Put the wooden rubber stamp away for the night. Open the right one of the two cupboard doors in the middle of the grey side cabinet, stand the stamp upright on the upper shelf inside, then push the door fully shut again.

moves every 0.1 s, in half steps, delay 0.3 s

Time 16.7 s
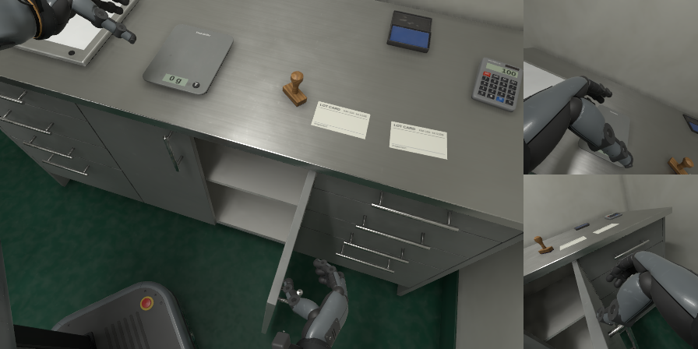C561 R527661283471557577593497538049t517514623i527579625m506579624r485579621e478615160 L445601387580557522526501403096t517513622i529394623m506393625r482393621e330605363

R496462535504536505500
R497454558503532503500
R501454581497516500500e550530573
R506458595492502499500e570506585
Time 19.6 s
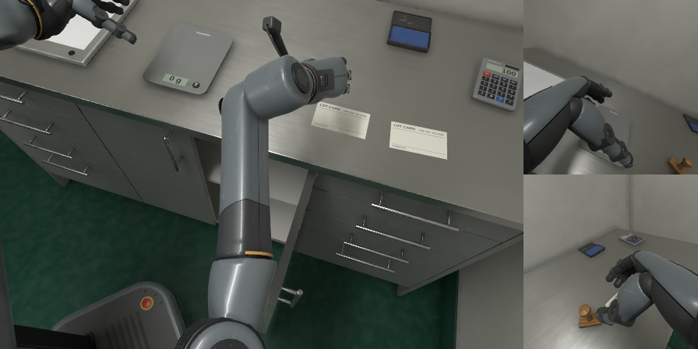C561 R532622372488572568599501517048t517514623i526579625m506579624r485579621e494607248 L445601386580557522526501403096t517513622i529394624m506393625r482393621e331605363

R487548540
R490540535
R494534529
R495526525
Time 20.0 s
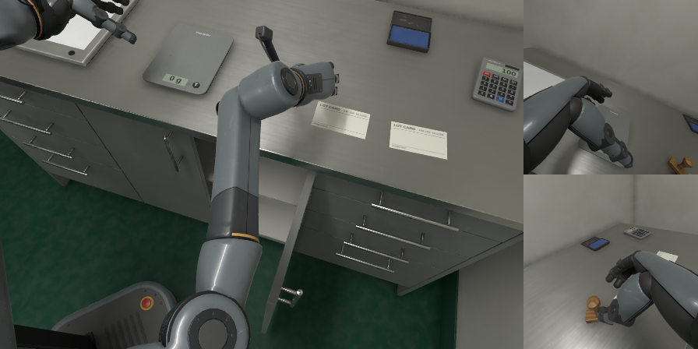C561 R529632381488572568599501517047t517515623i526579625m506578624r485578621e487609257 L445601387579557522526501403096t517513622i529394624m506393625r482393621e331605363

R499520520
R499510511
R500504503
hold
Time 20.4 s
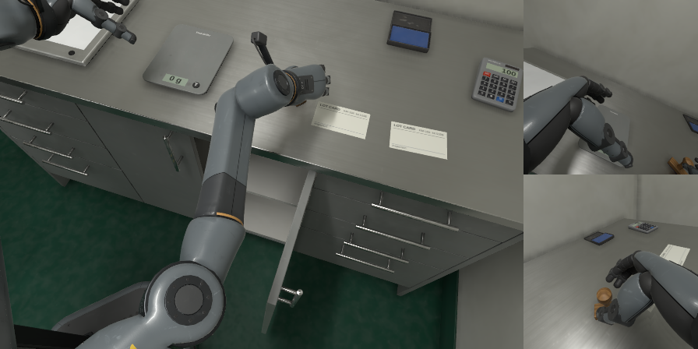C561 R528639387488572568599501517047t517515623i526579625m506578624r485578621e480609264 L445601387579557522526501403096t517513622i529394624m506393625r482393621e331605363

hold
hold
R502500499t500503500i500497500m500498500r500497500
R502500496t500505500i500495500m500495500r500495500
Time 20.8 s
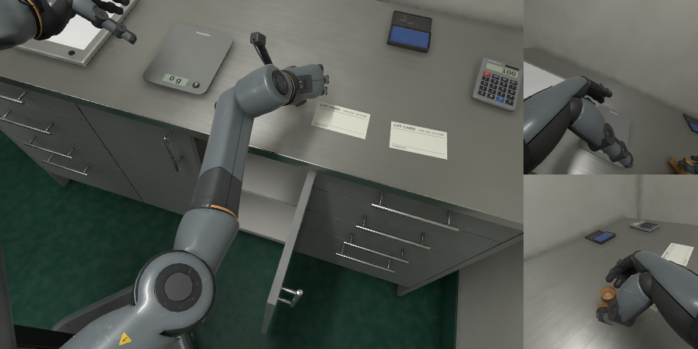C561 R528640388488572568599501517047t517515623i526579625m506578624r485578621e479609265 L445601386580557522526501403096t517513622i529394623m506393625r482393621e331605363

Rr500495500
R502500499t500504500i500495500m500495500r500495500
Rt500503500i500495500m500495500r500494500
Rt500503500i500495500m500495500r500494500
Rt500503500i500495500m500495500r501494500
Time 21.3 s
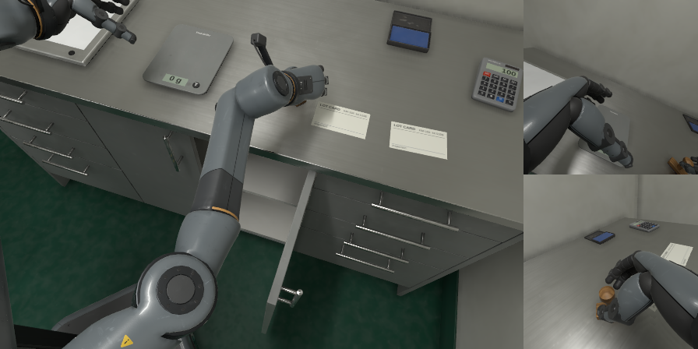C561 R528640388488572568599501517038t517519623i526574625m506574624r485574621e480609265 L445601386580557522526501403096t517513622i529394624m506393625r482393621e331605363

Rt500504500i500495500m500495500r501494500
Rt500504500i500495500m500495500r501494500
Rt500504500i500495500m500495500r501494500
Rt500499500i500500499m500495500r501494500
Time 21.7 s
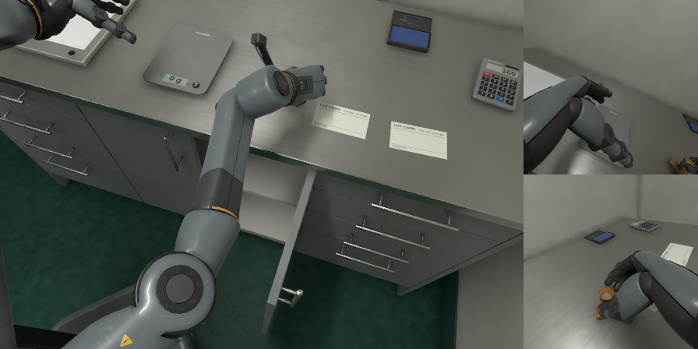C561 R528640388488572568599501517029t517522623i525568625m506568624r486566621e480609265 L445601387580557522526501403096t517513622i529394624m506393625r482393621e331605363

Rm500498500r501494500
Rt500506499i500496499m500500499r500499500
R500498500t501513498i499493499m500500499
R500490500t501512498
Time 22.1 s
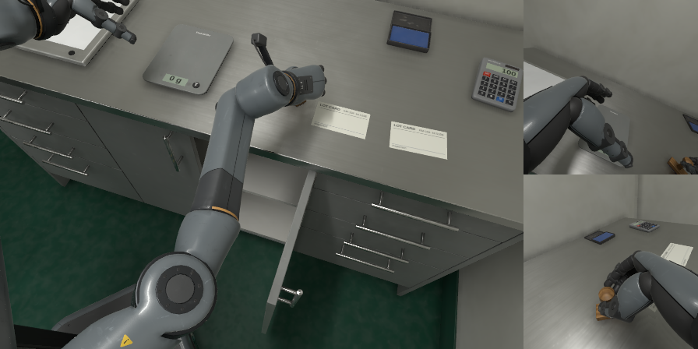C561 R528640388488572568599501517025t517523624i525566625m506563625r486559621e480609265 L445601386580557522526501403096t517513622i529394624m506393625r482393621e331605363

R499478498t501510498m500497499
R496458493i499492498r500499500e521484487
R491448484e533484474
R479460457
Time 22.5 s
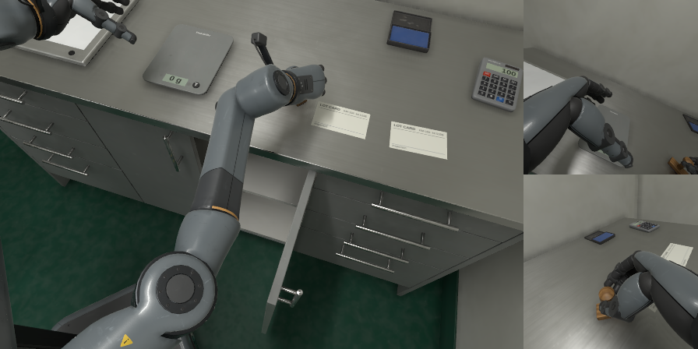C561 R528639388488572568599501517022t517526624i525565625m506564624r486559621e480608264 L445601387580557522526501403096t517513622i529394623m506393625r482393621e331605363

R467480431t502510498
R461494415t502512497i499492498
R457500410t502513497i499491498m500497499
R454502413e529532414
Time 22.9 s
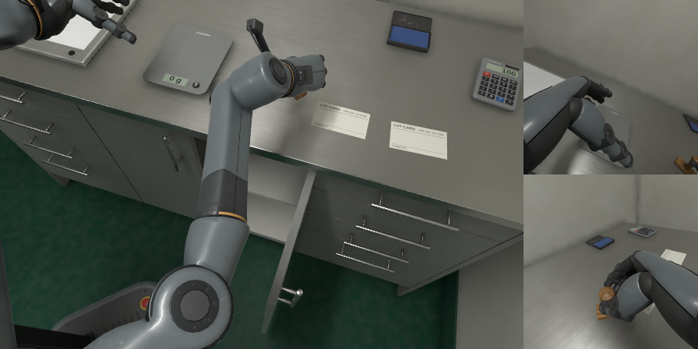C561 R525631381488572568599500516022t516525624i525565625m506563624r486558621e490610253 L445601387580557522526501403096t517513622i529394624m506393625r482393621e331605363

R453502411i499490497e522528415
R454504413e515526419
R457504413e510524423
R461504420e505520429
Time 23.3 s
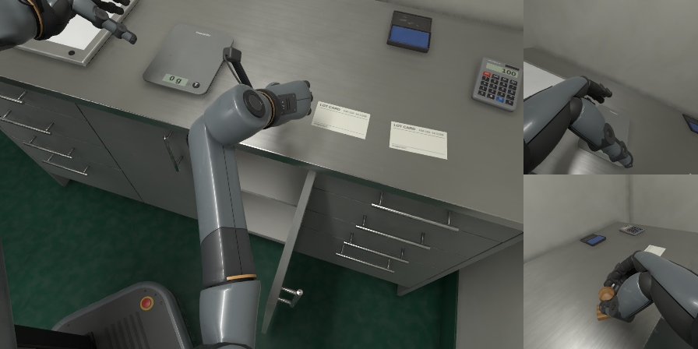C561 R515630362489572569599500516022t517526623i525565625m506563624r486557621e496618234 L445601386580557522526501403096t517513622i529394624m506393625r482393621e331605363

R465502432e502516441
R475502453e500510457
R485502471
R494500487500500500500
